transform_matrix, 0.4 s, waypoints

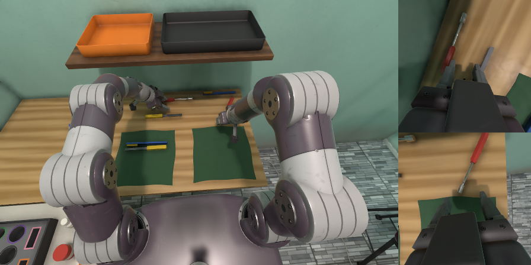R 476 -177 822, 50 2 -86, 8 -100 3, 70. L 612 100 812, 37 -41 -83, -93 -20 -32, 43. Base. Head -6 56. Camera 13 -7 1438, 55 -5 -83, -10 -100 0
right matrix: 0.860 0.076 0.504 0.476 0.078 -0.997 0.017 -0.177 0.504 0.025 -0.864 0.822; gripper: 0.070
left matrix: 0.032 -0.928 0.372 0.612 -0.890 -0.196 -0.412 0.100 0.456 -0.318 -0.831 0.812; gripper: 0.043
base: 0.000 0.000 0.000
head: -0.099 0.980

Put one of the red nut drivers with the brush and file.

right matrix: 0.766 -0.033 0.642 0.536 -0.023 -0.999 -0.024 -0.130 0.642 0.004 -0.767 0.819
left matrix: 0.025 -0.927 0.373 0.612 -0.886 -0.193 -0.421 0.100 0.462 -0.320 -0.827 0.812
head: -0.097 0.979
